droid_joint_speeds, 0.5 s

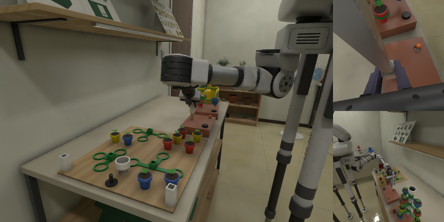R joints -44 98 101 128 82 33 10, 595 -277 139, 0 -70 -71, -100 -1 1, 25. Torso joints 638. Base. Camera 329 758 434, 37 -88 -30, -92 -39 1

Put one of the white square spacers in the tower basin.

[0.05, -0.09, 0.19, -0.04, 0.21, -0.10, -0.04, 0.81, 0.000, 0.000, 0.000, 0.000]
